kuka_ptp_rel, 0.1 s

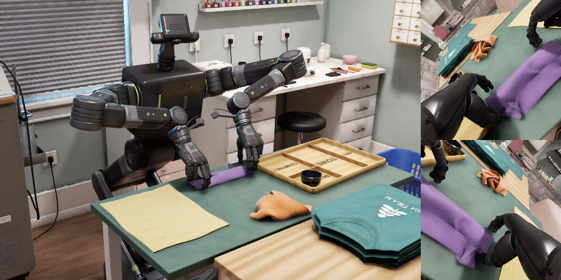R joints 112 42 -108 136 51 -78 96, 424 -109 24, -1 0 -100, 100 9 -1, 59, tips 15 10 124, 23 84 125, 6 84 125, -10 40 66, -21 39 60. L joints 123 41 -117 135 55 -66 93, 424 101 36, -1 0 -100, -98 22 1, 60, tips 15 -10 124, 23 -85 125, 7 -85 125, -10 -40 66, -22 -39 59. Torso joints 173. Base. Camera 1704 -1001 738, -76 56 -34, 59 81 1

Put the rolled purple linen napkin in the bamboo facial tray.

R: GRIP(59.5)
L: PTP_REL {A1 -1.38, A2 -0.23, A3 -0.49, A4 -0.27, A5 -1.58, A6 -0.16, A7 0.99}
L: GRIP(60.6)
